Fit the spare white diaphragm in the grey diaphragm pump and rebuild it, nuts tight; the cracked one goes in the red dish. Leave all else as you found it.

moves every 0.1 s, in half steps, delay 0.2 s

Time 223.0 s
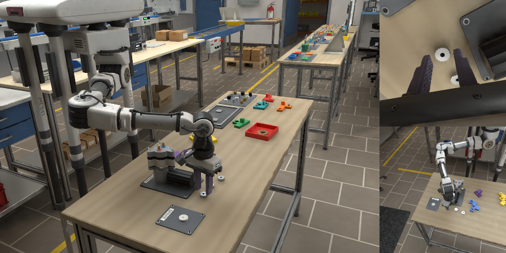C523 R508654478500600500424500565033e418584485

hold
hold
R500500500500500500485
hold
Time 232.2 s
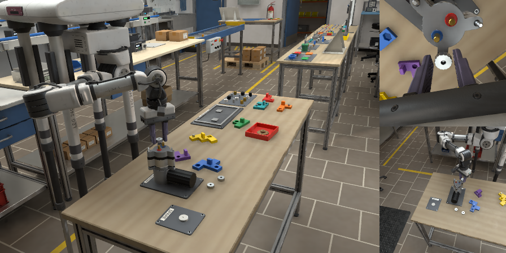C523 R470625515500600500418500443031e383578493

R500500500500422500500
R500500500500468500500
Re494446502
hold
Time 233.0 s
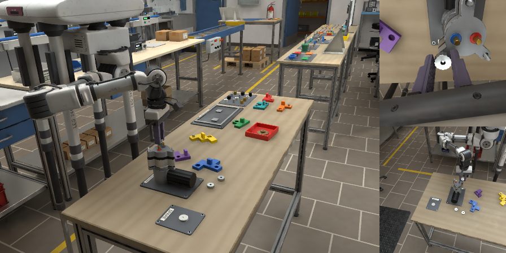C523 R470625515500600500473500404024e383579493

hold
R500500498500550500500
R500500500500600500500e498480502
R500500500500626500500
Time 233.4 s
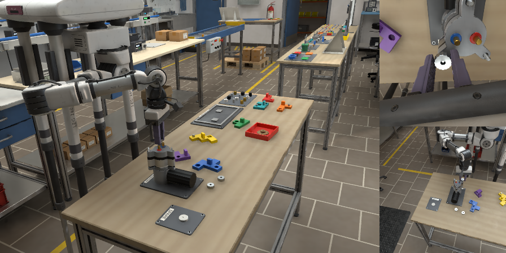C523 R470625515500600500471500404024e383576494

R500500500498628500500
R500500500498628500500e496476502
R502500500498628500500
R502500500500628500500e498468504
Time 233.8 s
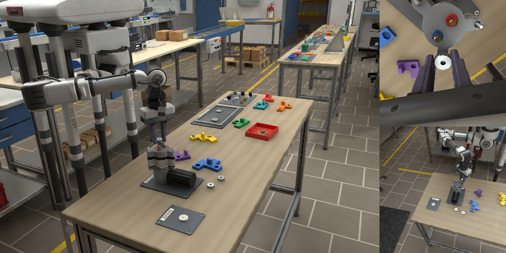C523 R470625515500600500408500460024e382572494

R502500500500628498500
R504500500498628498500e500468506
R504500500498628498500
R504500500498628498500e502468506
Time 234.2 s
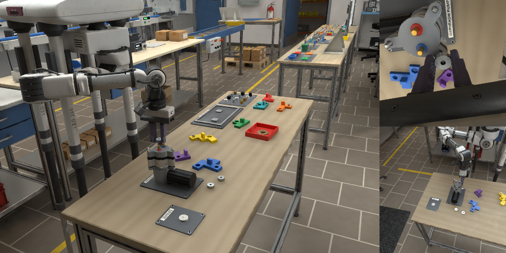C523 R470625515500600500417499556024e381565495

R504500500498628498500
R504500498498628498500e502468506
R504500498500628498500
R504500498500630498500e502462510
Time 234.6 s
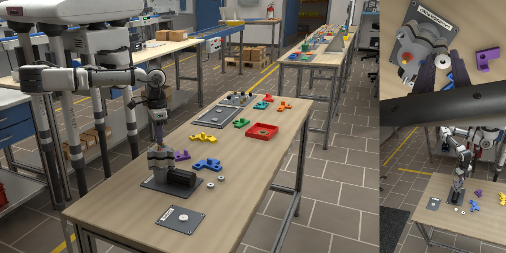C523 R470625515500600500481500598023e381561496

R504500498498628500500
R504500498498628500500
R504500498498628498500e504466510
R504500498498628498500e500492502
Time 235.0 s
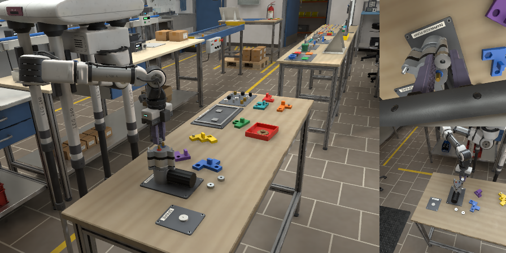C523 R470625515500600500565500576023e382554498

R504500498498628498500
R504500498498628498500e502494502
R504500498498628500500e502508496
R504500498498628500500
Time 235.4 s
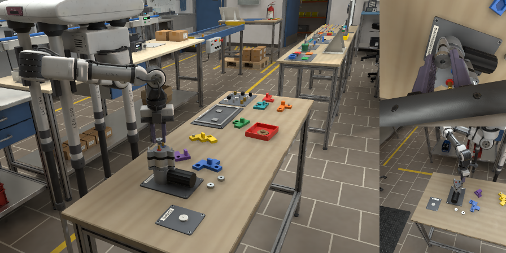C523 R470625515500600501600500496023e382551498

R504500498498620498510
R504500498498578498508
R504500498498532500500
hold
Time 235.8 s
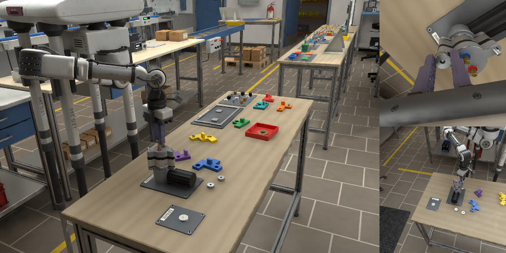C523 R470625515500600500563500422025e383550499

R498500500500492500500
R498500500500450500500
R500500500500404500500e494528492
R502500500500378500500
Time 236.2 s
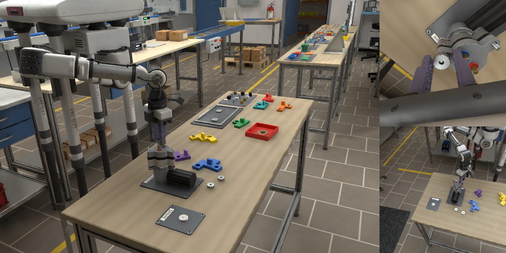C523 R470625515500600500562500421031e383549499

R500500500502372500500e496532492
R500500500502372500500
R500500500500372500500
R500500500500372500500e500532494
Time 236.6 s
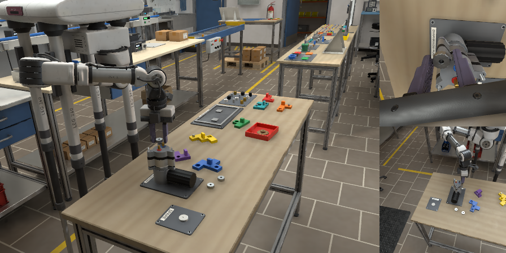C523 R470625515500600500600500494031e382555497

R500500500500372502500
R500500500500372502500
R500500500500372502500e504526494
R500500500502372500500
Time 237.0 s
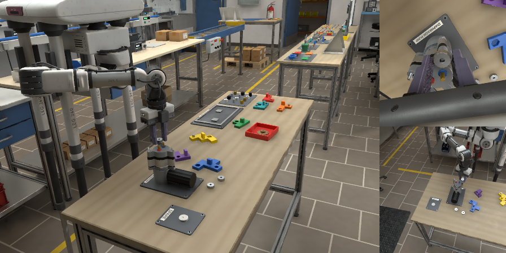C523 R470625515500600500567500574031e381562496

R500500500502372500500e500522498
R500502500500372500500
R500500500500372502500
R500500500500372502500e504526494
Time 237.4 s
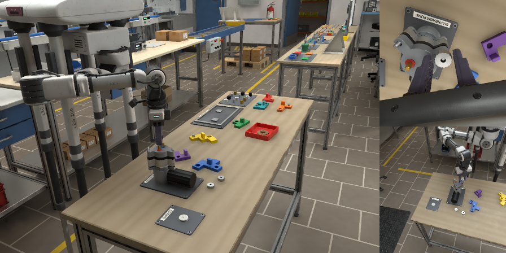C523 R470625515501600500484500599031e381568495

R500500500500372500500
R498502500502372500500e500516500
R500502500502372502500
R500498500500372502500
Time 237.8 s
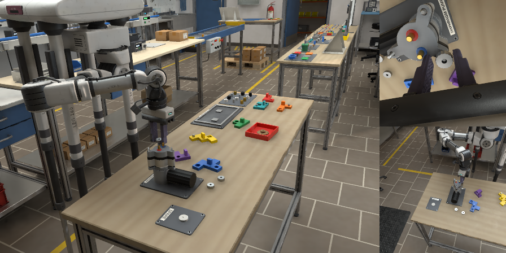C523 R470625515500600500413500549031e382573494

R500498500500372500500e506518498
R500500500502372500500
R500500500502372500500e502512500
R500502500502372500500
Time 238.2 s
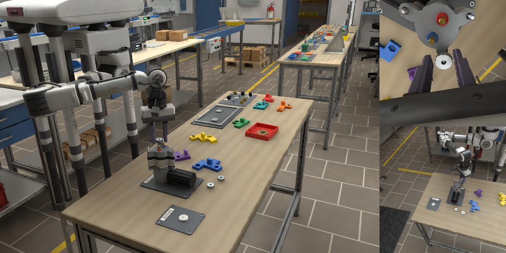C523 R470625515500600500408500462031e383577493

R500500500500380500489
R500502500500422500500
R500500500500468500500
hold
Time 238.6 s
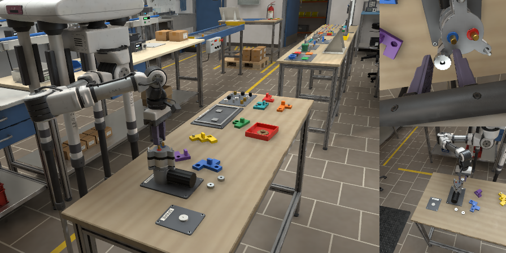C523 R470625515500600500468500405031e383581493

hold
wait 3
R500500500500550500500
R500500500498600500500
R500500500498626500500
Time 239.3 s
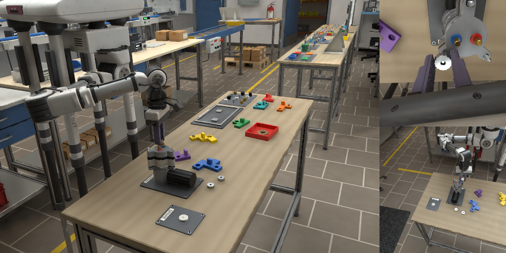C523 R470625515500600500472500404024e384582493

R500500500498628500500e488424504
R500500500500628500500
R500498502498628500500e494446504
R502498502498628500500e500472502
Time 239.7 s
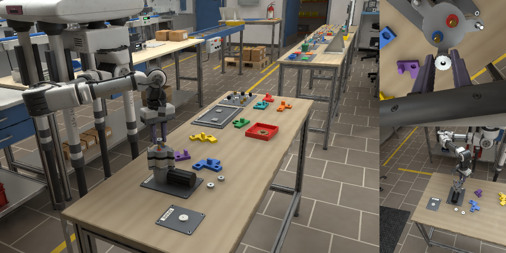C523 R470625515500600500408500460024e383577493

R502498502500628500500
R504498502500628498500e500474504
R504498502498628498500
R504498500498628498500
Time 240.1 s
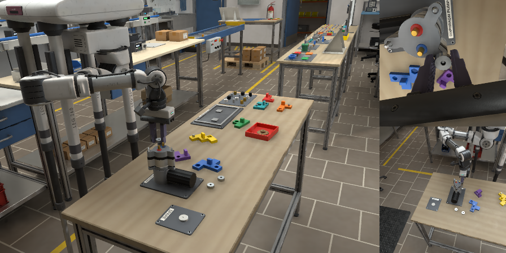C523 R469625515499600500411499546024e382568494

R504500498500628498500
R504500498500628498500
R504500498498628498500
R504500498498628498500
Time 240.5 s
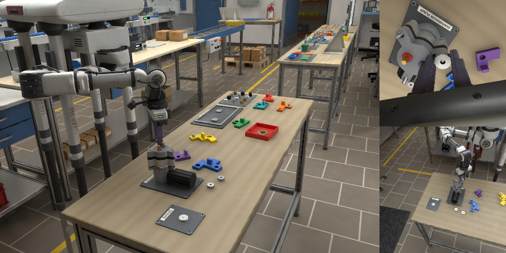C523 R470625515500600500492500600023e382564495

R504500498498628498500e502474504
R504500498498628498500
R504498498498628500500e504468504
R504498498498628500500
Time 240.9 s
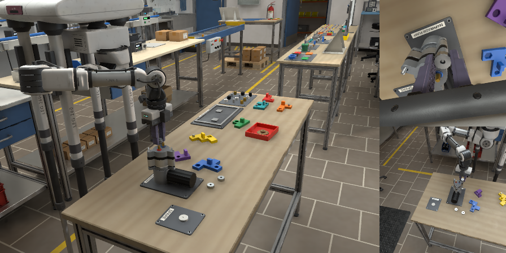C523 R470625515500600500565500576023e381561496

R504498498498628500500e504462508
R504500498498628498500
R504500498496630498500e504460510
R504500498498628498500
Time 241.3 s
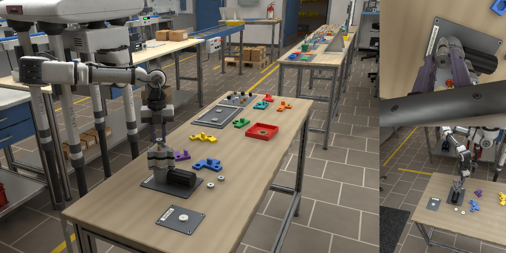C523 R470625515499600501600501497023e382554497

R504500498498620498510e506458512
R504498498498578500508
R504498498498532500500
hold
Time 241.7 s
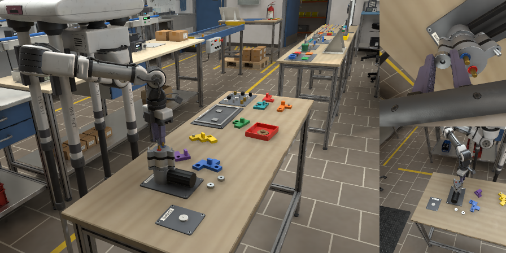C523 R470625515500600500563500423023e383547499

R504498498500500498500
hold
R500500500500492500500
R500500500500450500500
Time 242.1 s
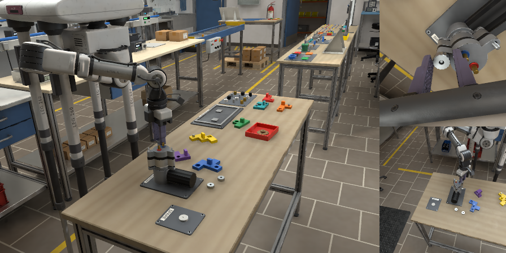C523 R470625515500600500558500419031e384545499

R500500500500404500500
R500502500500378500500e492538490
R500502500502372500500
R500500500502372502500e496534490
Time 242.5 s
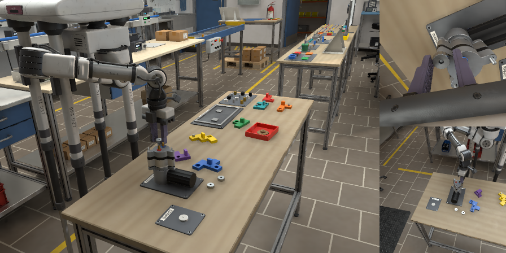C523 R470625515500600500587500451031e383549498

R500500500500372500500
R500500500500372500500e498528494
R498500500500372502500
R500500500500372502500e502524494
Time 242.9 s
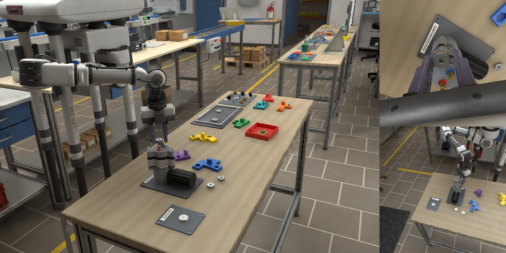C523 R470625515501600500592500538031e382556497

R500500500502372500500
R500500500502372500500e500526496
R500500500500372500500
R500500500500372502500
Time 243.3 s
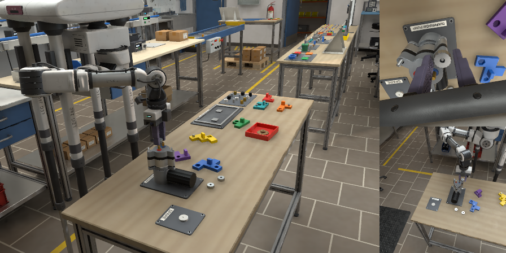C523 R470625515501600500517499599031e381564495

R500500500500372502500e504522496
R500500498500372500500
R500500500502372500500e502520498
R500500500502372502500
